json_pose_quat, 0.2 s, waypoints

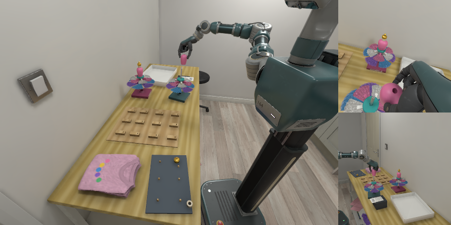R 297 -640 311, 17 26 -95, 86 -51 1, 26, tips 15 17 124, 15 72 126, 6 45 63, -10 43 56, -22 42 51. Base. Camera 526 435 634, -10 -79 -60, -99 11 2
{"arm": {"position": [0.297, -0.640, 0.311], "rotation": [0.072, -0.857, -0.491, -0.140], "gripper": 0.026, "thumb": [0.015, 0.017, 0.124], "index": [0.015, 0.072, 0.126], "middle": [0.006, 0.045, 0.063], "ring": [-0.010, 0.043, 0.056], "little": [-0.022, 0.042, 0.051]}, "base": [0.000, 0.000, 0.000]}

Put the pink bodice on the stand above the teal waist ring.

{"arm": {"gripper": 0.011, "thumb": [0.016, 0.029, 0.123], "index": [0.017, 0.060, 0.123]}}
